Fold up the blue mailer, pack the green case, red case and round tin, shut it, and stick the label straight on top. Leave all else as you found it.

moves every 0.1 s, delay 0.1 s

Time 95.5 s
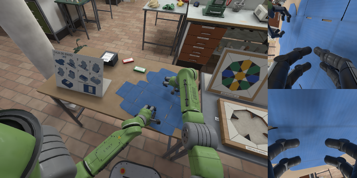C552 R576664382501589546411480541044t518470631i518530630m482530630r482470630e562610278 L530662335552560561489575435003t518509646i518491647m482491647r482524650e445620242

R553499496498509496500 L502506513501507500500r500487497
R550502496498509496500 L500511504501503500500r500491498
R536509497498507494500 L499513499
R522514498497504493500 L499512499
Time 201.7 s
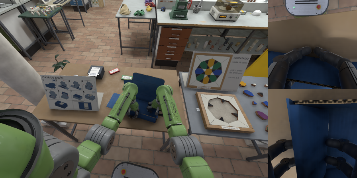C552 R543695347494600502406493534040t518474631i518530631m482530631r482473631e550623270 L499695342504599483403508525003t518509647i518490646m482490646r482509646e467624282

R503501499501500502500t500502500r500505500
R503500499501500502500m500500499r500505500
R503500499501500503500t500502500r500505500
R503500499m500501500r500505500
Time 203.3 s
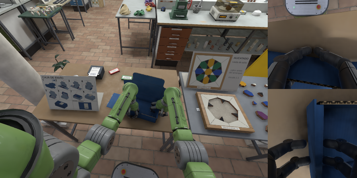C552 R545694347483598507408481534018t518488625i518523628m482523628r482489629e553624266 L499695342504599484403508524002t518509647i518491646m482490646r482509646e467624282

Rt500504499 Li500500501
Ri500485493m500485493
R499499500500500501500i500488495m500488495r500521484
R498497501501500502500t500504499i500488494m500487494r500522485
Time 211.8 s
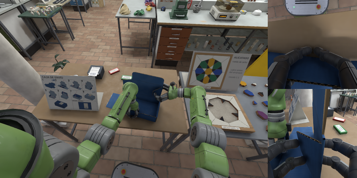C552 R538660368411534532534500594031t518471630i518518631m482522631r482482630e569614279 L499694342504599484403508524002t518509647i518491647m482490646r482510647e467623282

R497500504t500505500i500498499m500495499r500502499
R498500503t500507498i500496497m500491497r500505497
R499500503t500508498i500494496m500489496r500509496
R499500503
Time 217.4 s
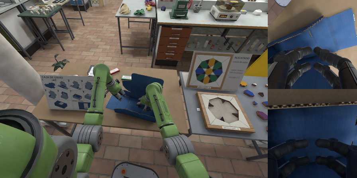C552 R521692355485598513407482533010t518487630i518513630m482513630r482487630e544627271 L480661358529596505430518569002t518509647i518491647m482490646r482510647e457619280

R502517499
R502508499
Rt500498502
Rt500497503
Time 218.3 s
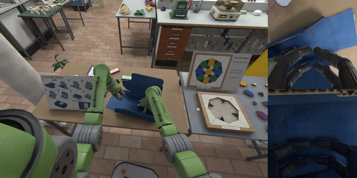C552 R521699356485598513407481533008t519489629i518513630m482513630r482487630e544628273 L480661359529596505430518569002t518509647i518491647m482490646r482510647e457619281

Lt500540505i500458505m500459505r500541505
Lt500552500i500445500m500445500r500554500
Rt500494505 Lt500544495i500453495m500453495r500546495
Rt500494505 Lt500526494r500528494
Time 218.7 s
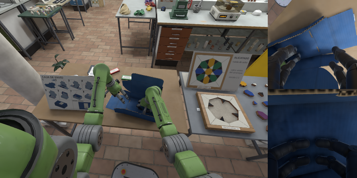C552 R521699356485598513407481533008t519488629i518513630m482513630r482487630e544628273 L480661359529596505430518569110t518563650i518438650m482437651r482562651e457619281

Rt499494506
hold
Rt499493506
Rt500493506
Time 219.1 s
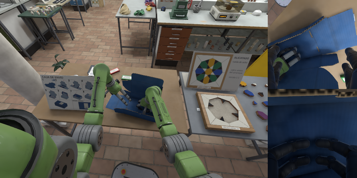C552 R521699356485598513408481533009t518488629i518513630m482513630r482487630e544628273 L480660359529596505430518569126t518574647i518426647m482426647r482574647e457619281

R504507497 L502500501500501500500t500489500i500505500m500505500r500495500
R510507495t500492506 L505501501500503499500t500487500i500511500m500511500r500489500
R516507493t500491507 L508502502499504499500t500489499i500511499m500510499r500489499
R521506490 L509503502499504499500t500493499i500510499m500509499r500490499
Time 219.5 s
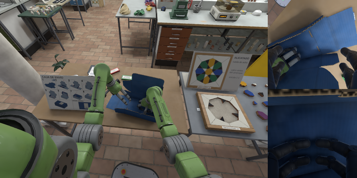C552 R524699355485598514408481533008t518489629i518513630m482513630r482487630e546628271 L482661359530595503433519572109t518561647i518436647m482436647r482563647e458618282

R524506489t500490507 L510502501500503499500t500495500i500511500m500510499r500490499
R526507488t500489507 L510501501500503499500t500495500i500512500m500511500r500489500
R526507488t500489507 L510501501500504499500t500495500i500512500m500512500r500488500
R525507488t500488507 L509502502499504498500t500494500i500512497m500512498r500488497
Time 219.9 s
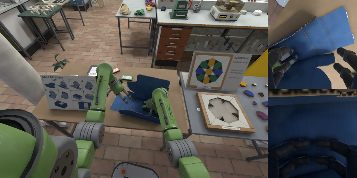C552 R533699352485598514408481533008t518489630i518513630m482513630r482487630e549630267 L485662360531595501437520575089t518555646i518450647m482449647r482551647e459618284

R525507489 L510503502499504498500t500493500i500512492m500512494r500488493
R525507489t500488507 L511502503500505498500t500492500i500513487m500513488r500487487
R525507489t500487507 L513503503500505498500t500492498i500512487m500513486r500488487
R525507488 L513502503499505498500t500491494i500504493m500504493r500496493
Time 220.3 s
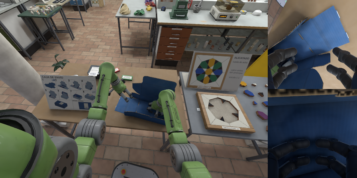C552 R542699349485598514408481533009t518488630i518513630m482513630r482487630e552631264 L490663361534594497443523579062t518545646i518467634m482466635r482533634e460618287

R525507488 L513503503499505499500t500491490i500503496m500503495r500497496
R525507488t500488507 L513503503500505499500t500489487m500502498
R524507489 L512502503500505498500t500490495i500504498m500504498r500496498
R524507488t500487507 L511502502499505498500t500490499i500515494m500515494r500485494
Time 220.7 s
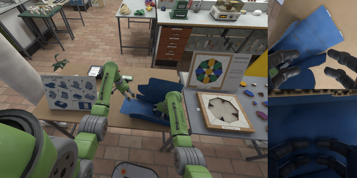C552 R551699346485598514408481533009t519487630i518513630m482513630r482487630e554632261 L495665363536593494450525583045t518532634i518470630m482470631r482530631e461617291

R525507488 L510502502499504498500t500503501i500500501m500500499r500499500
R525507488 L509502502500504499500t500502496i500496502m500497501r500504501
R524507489t499488507 L509502502500504499500t500502496
R523507489t499488508 L509502501500504499500
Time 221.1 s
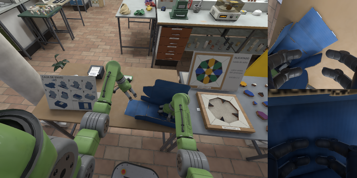C552 R560699343485598514408481533010t518487630i518513630m482513630r482487630e557633258 L498666364538592490456527585044t518531632i518471631m482472630r482529630e463617294

R522507489 L509502502500503499500t500499499
R519507490t500488508 L509502502500503499500m500499500
R514508492 L508501501500503499500
R508508494
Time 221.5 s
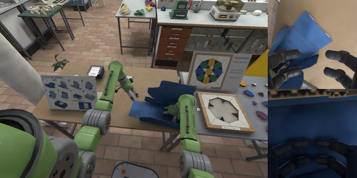C552 R567698341485598514408481533010t518487630i518513630m482513630r482487630e559633257 L502667364538592488460528587044t518530631i518470631m482470630r482530630e464616296

hold
hold
hold
R502501495500497500500 L504506504502504498500
R503495495501493499500 L507512509504508496500
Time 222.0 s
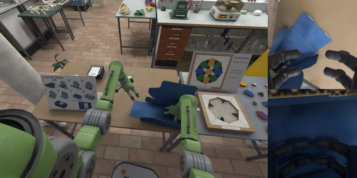C552 R568698340485598513407481533010t518487631i518513630m482513630r482487630e559633257 L502667365539591488461528588044t518530631i518470631m482470630r482530630e464617297

R505495497502482496500 L509515512506510495500
R507497498504471493500t500495503 L510515512507510494500
R507498498505465491500 L511517513508511493500
R507498498505463490500t500500501 L513519514508512493500
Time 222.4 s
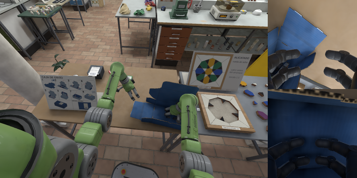C552 R569696339489599513401489502020t518477637i518513630m482513630r482487630e558633255 L506674369544589489477524594044t518530631i518470631m482470630r482530630e464619301

R507498498504463489500t500502499 L516519512507511495500
R508498498504463489500t500508494 L519518510506508496500
R508500497503463489500t500509493 L522518507505506497500
R509501495502463489500t500507495 L524517504504504497500
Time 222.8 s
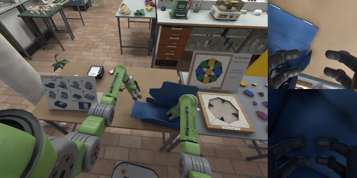C552 R573696339497599515414505450015t518482634i518513630m482513630r482487630e557635254 L513682375549586489493517598044t518530631i518470631m482470630r482530630e467619307

R509501494502463488500 L526514499
R510501494502464488500 L527511495
R511504494501467489500 L526510493
R512506494501472490500 L524508491501500500500
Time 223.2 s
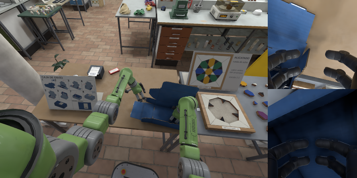C552 R577697337505598517453518413010t518487631i518513630m482513630r482487630e556638250 L524688374551586489496515599044t518530631i518470631m482470630r482530630e472619308

R508511495500483493500 L521506491
R503513498500494497500 L517504491
R500510499 L510503494
R500510498m500501502
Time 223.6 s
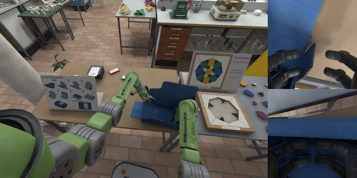C552 R580699336509598519474521406010t518487631i518513630m482512629r482487630e556639249 L532690372551586490496514599044t518530631i518470631m482470630r482530630e475620307

Ri500501501
Rm500502503 L501500501
hold
Rm500502504
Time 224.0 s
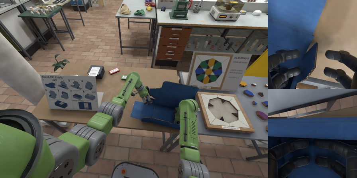C552 R581699337509598518474520406009t518487631i518512630m482512629r482487630e557639250 L533691372551586490496514599044t518530631i518470631m482470630r482530630e476620307

hold
Ri500502502m500503505
L501500501
hold
Rm500503505
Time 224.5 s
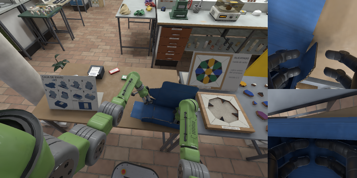C552 R581699337508598519474520406010t518487631i518513630m482512629r482487630e557639251 L533691372551586490496514599044t518530631i518470631m482470630r482530630e476620308

hold
R500510497 L504500493t500494500i500505500m500505501r500495501
R499510496m500504506 L510499482500499500500m500505501
L511499478499495501500i500505500m500505500r500495500
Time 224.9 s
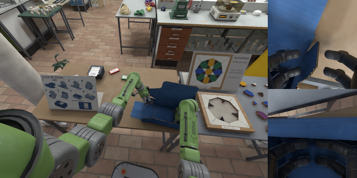C552 R581699336508598519474520406009t518487631i518512630m482511630r482487630e557639250 L535691368551586490495514599036t518526631i518473631m482473631r482527631e476622304

L506499483496491502500t500498500i500504500m500505500r500495500
Ri500503502m500506506 L501498489493487503500t500503499i500501499m500501499r500499499
L501497493491485504500t500498498i500507497m500507497r500493497
Rm500507506 L503497494491484505500t500492496i500514493m500514493r500486493
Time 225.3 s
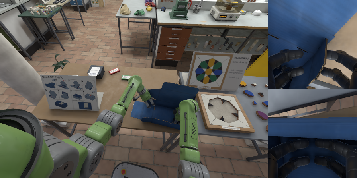C552 R581699336508598519474520406010t518487631i518513631m482510630r482487630e557639250 L536690363549587491478522595033t518526630i518477630m482477630r482523630e475625298

R499510497m500508506 L504497494492483506500t500487494i500519490m500519490r500481490
L504497493492483506500t500492496i500511495m500511494r500489495
Rm500509506 L505497493492483506500t500504503i500489506m500489506r500511506
L505497494491483507500t500507505m500485507r500515508
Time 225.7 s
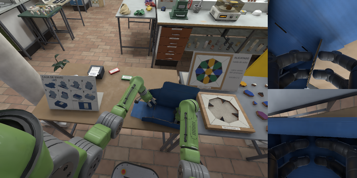C552 R581699336508598519474521406010t518487631i518513631m482511630r482487630e557639249 L536689360546588492454531583011t518518627i518490624m482489625r482511625e476624296

Rm500510506 L505498494491483507500t500507505m500485507r500514507
L505501494491483506500m500495502r500505502
Rm500511506 L505502494491483506500t501501502
L505502495492483506500m500502499
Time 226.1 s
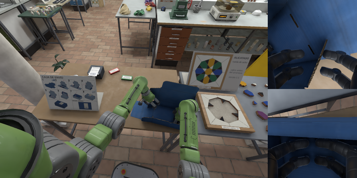C552 R580699336508598519474521406010t518487631i518513631m482511630r482487630e557639250 L538689358540591491432536564032t518526633i518478630m482476631r482523631e478622296

Rm500511506 L506502496492483505500t501498500
Rm500511506 L507502495493483505500t500498499
Ri500503501m500512506 L507502496493483506500t500497498
L509503494494484507500
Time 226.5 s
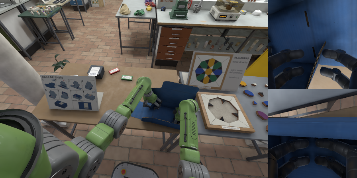C552 R580699336509598519473521406010t518487631i518513631m482511630r482487630e556639250 L540690356535593491418536544031t519525633i518478630m482477631r482523631e480621296

L511504494495485508500t500497498
Rm500512507 L514505492497489508500
Ri500502502m500513507 L516505490499495507500t500498498
L516504489501499505500
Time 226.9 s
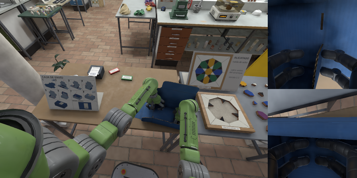C552 R580699336509598519473521406011t518487631i518514630m482512630r482487630e556639249 L545693353525596491407527525028t519522630i518478630m482477631r482524631e486618297

L516502491501500503500t499500500
Rm500513507 L516500493501500501500r500497499
L517499493502500499500
Ri500501502m500514508 L517500494503499499500
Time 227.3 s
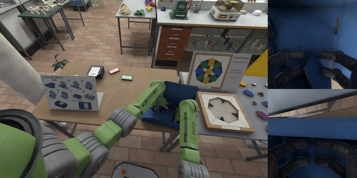C552 R580699336509598519473521406011t518487631i518514631m482512630r482487630e556639250 L552693349523597493406524526028t518522630i518478630m482477631r482524631e490617295

L518500497503499499500r500497499
L517500501503499499500
L514500505503500499500
Rm500515507 L512500506r500498500
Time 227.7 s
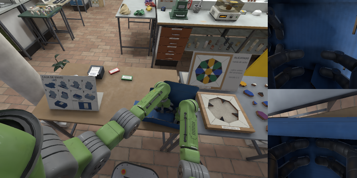C552 R580699337509598519473521406011t518487631i518514631m482512630r482487630e556639250 L559693350524597497406524525028t518522630i518478630m482477631r482522630e494616296

L511499507
Rm500515508 L507499505
hold
Rm500516508 L501500501
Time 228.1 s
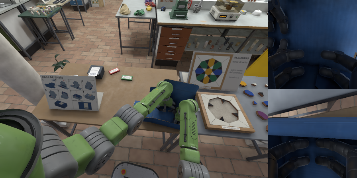C552 R580699336509598519473521406011t518487631i518514631m482512630r482487630e556639250 L562693351524597497406524526028t518522630i518478630m482477631r482521630e496614298

Ri500500501 Lr500499500
Lr500500499
Lr500501500
Rm500517508
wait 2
Lr500500501
Rm500518508
hold
L493500497
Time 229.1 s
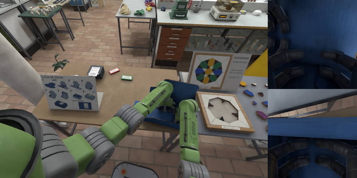C552 R580699337509598520473521406010t518487631i518513631m482512630r482487630e556639250 L562693352524597498406524526028t518522630i518478630m482477631r482522630e497614298

L483499491499500500500
L475500491497501501500
Rm500518509 L471500498495501501500
L472500505495501501500
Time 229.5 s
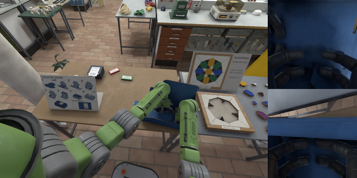C552 R580699337508598520473521406010t518487631i518513631m482513630r482487630e556639250 L555693349524597495406524526028t518522630i518478630m482477631r482522631e490618295

L477500508497501501500
L481496509498501500500
L483489509499500497500
L487487507499500496500
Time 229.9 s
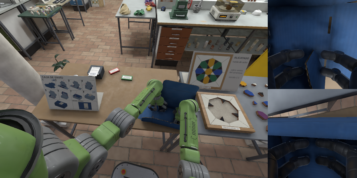C552 R580699336508598520473521406010t518487631i518513631m482513630r482487630e556639249 L545692352524597491407526525028t518522630i518478630m482477631r482522631e486617296

L493492504
hold
hold
Ri500501500
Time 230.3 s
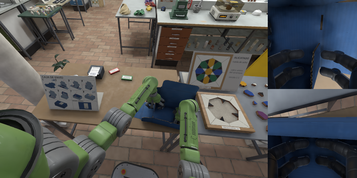C552 R580699337509598520473521406010t518487631i518513631m482513630r482487630e557639249 L543689354527596490408529525028t518522630i518478630m482477631r482522631e484617297

Ri500501500
Ri500501500 L500500499
Ri500500501 L499501499
Ri500499500
hold
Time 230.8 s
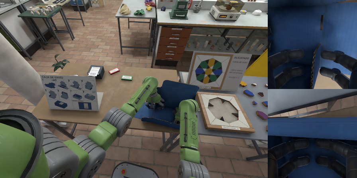C552 R580699337508598520473521406010t518487631i518513631m482513630r482487630e556639249 L543689354527596490408528525028t518522630i518478630m482477631r482522631e484617296

Rm500519510
hold
L499497499t500503500i500497500m500498500r500503500
L493484497501500502500t500508500i500492500m500493500r500508499
Ri500501500 L487472495503499505500r500507500
L484468491502493506500r500505500
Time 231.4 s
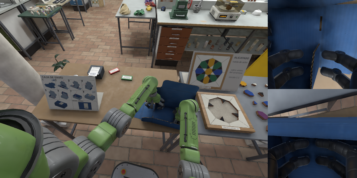C552 R580699336508598520473521406010t518487631i518513631m482513630r482487630e556639249 L541687353526596491407527525034t518525630i518475630m482475631r482525631e483617295

L484473487499486505500
L487484484496478504500
L489495483494471504500
L490499482493468503500
